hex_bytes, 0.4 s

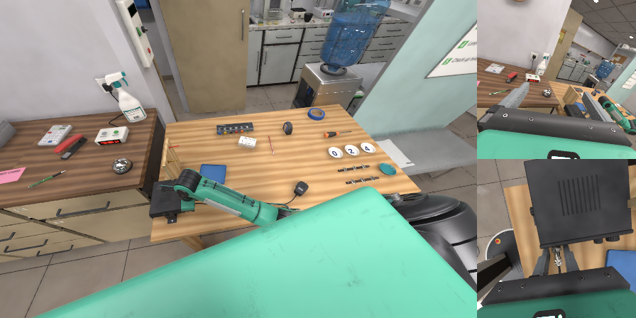R -215 666 259, -25 97 2, -18 -6 98, 28. L -680 308 8, 22 7 97, 96 -21 -21, 110. Base. Head -20 53. Camera 1531, 0 80 60, 100 0 0

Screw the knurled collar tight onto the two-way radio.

7FC8008197AB9337F2BF9800800800800800800000800800800800800
